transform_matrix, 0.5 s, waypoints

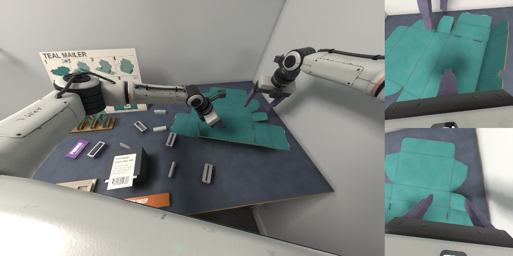R 671 -197 79, 24 9 -97, 4 -100 -8, 100. L 569 -42 19, 30 -50 -81, -87 -50 -1, 0. Base. Head 12 52. Camera 141 16 509, 60 13 -79, 21 -98 0
right matrix: 0.970 0.038 0.241 0.671 0.017 -0.996 0.087 -0.197 0.243 -0.080 -0.967 0.079; gripper: 0.100
left matrix: 0.398 -0.867 0.299 0.569 -0.709 -0.498 -0.500 -0.042 0.582 -0.013 -0.813 0.019; gripper: 0.000
base: 0.000 0.000 0.000
head: 0.209 0.909

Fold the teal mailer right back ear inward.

right matrix: 0.970 0.038 0.238 0.673 0.015 -0.995 0.097 -0.212 0.241 -0.091 -0.966 0.038
left matrix: 0.420 -0.866 0.271 0.563 -0.727 -0.499 -0.472 -0.037 0.544 0.001 -0.839 -0.004
head: 0.207 0.907
